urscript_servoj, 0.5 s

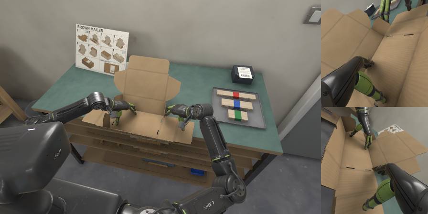R joints 58 47 -43 90 88 -69 -27, 550 -204 846, 9 13 -99, 54 82 16, 96, tips 15 -12 123, 21 106 124, 4 106 125, -13 107 121, -28 104 102. L joints 67 33 -64 98 58 -70 24, 539 67 816, 1 -1 -100, -81 59 -2, 96, tips 15 12 123, 22 -105 124, 4 -106 126, -13 -107 122, -28 -104 102. Torso joints 278. Base. Camera -10 -272 1564, 66 17 -73, 23 -97 -2
servoj([1.0113, 0.8260, -0.7582, 1.5631, 1.5335, -1.2004, -0.4788]) # right
rq_move(0) # right
set_thumb([0.015, -0.012, 0.123]) # right
set_index([0.021, 0.106, 0.124]) # right
set_middle([0.004, 0.106, 0.125]) # right
set_ring([-0.013, 0.107, 0.121]) # right
set_little([-0.028, 0.104, 0.102]) # right
servoj([1.1775, 0.5765, -1.1183, 1.7191, 1.0157, -1.2191, 0.4104]) # left
rq_move(0) # left
set_thumb([0.015, 0.012, 0.123]) # left
set_index([0.022, -0.105, 0.124]) # left
set_middle([0.004, -0.106, 0.126]) # left
set_ring([-0.013, -0.107, 0.122]) # left
set_little([-0.028, -0.104, 0.102]) # left
set_torso([0.278])
set_base([0.000, 0.000, 0.0000])

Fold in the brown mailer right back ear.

servoj([1.0292, 0.7622, -0.8673, 1.8277, 1.0840, -1.2109, 0.2324]) # right
set_ring([-0.013, 0.106, 0.122]) # right
set_little([-0.028, 0.105, 0.102]) # right
servoj([1.1787, 0.5612, -1.1308, 1.6882, 1.0350, -1.2378, 0.3975]) # left
set_index([0.022, -0.106, 0.124]) # left
set_middle([0.004, -0.110, 0.126]) # left
set_little([-0.028, -0.105, 0.103]) # left
set_base([0.000, 0.000, -0.0001])
